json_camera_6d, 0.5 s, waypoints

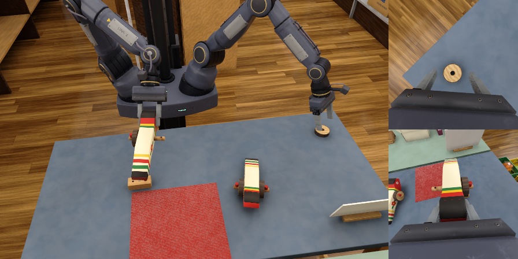R -152 -23 1073, -2 100 -2, -100 -2 7, 48. L 513 -31 1250, 29 84 47, -69 52 -51, 80. Base. Camera 1717, -5 -73 -69
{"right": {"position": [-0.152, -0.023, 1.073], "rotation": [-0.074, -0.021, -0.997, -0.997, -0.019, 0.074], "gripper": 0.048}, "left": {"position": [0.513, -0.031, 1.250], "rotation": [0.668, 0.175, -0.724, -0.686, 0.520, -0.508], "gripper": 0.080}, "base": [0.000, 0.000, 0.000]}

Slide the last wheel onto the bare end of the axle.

{"right": {"position": [-0.152, -0.024, 1.073], "rotation": [-0.074, -0.026, -0.997, -0.997, -0.019, 0.074], "gripper": 0.038}, "left": {"position": [0.514, -0.002, 1.279], "rotation": [0.663, 0.180, -0.727, -0.693, 0.516, -0.503], "gripper": 0.080}, "base": [0.000, 0.000, 0.000]}
